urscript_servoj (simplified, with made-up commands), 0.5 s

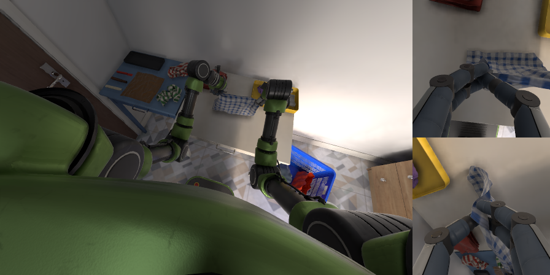R joints -13 18 111 -12 -80 -154, 625 -106 1006, 19 15 -97, -96 23 -16, 0, tips 0 -2 144, 12 3 146, -12 3 147. L joints -4 18 110 40 -95 107, 618 118 1004, 39 -3 -92, 9 -99 7, 0, tips 0 4 144, 12 0 146, -12 -3 146. Torso joints 629. Base. Camera 90 18 1610, 37 12 -92, 31 -95 0
right: servoj([-0.2244, 0.3151, 1.9374, -0.2127, -1.3987, -2.6811])
right: rq_move(255)
right: set_thumb([0.000, -0.002, 0.144])
right: set_index([0.012, 0.003, 0.146])
right: set_middle([-0.012, 0.003, 0.147])
left: servoj([-0.0618, 0.3080, 1.9281, 0.6916, -1.6654, 1.8707])
left: rq_move(255)
left: set_thumb([0.000, 0.004, 0.144])
left: set_index([0.012, 0.000, 0.146])
left: set_middle([-0.012, -0.003, 0.146])
set_torso([0.629])
set_base([0.000, 0.000, 0.0000])

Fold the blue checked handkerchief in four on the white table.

right: servoj([-0.2421, 0.2412, 2.0168, -0.2261, -1.4376, -2.6770])
right: set_thumb([0.000, 0.027, 0.125])
right: set_index([0.012, -0.022, 0.132])
right: set_middle([-0.012, -0.022, 0.132])
left: servoj([-0.0730, 0.2420, 1.9981, 0.6760, -1.6950, 1.9160])
left: rq_move(254)
left: set_thumb([0.000, -0.024, 0.125])
left: set_index([0.012, 0.024, 0.131])
left: set_middle([-0.012, 0.021, 0.132])
